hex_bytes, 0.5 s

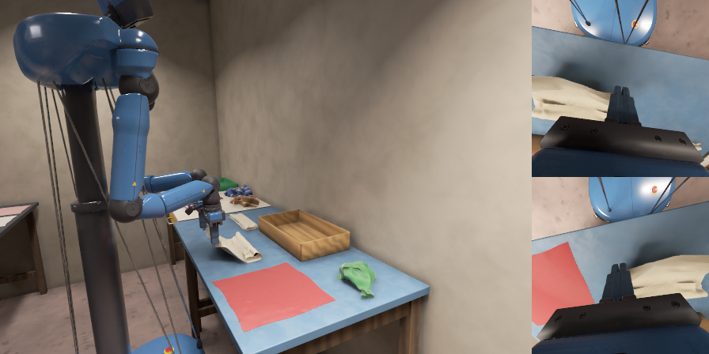R -219 437 1113, 1 100 1, -41 0 91, 2. L -303 435 1299, 1 100 0, -41 1 91, 2. Base. Camera 541, -1 17 99, 100 4 0

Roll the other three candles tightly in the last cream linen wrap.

6087FC67A81B77880EF855F87FD6817FF790803F85800800800
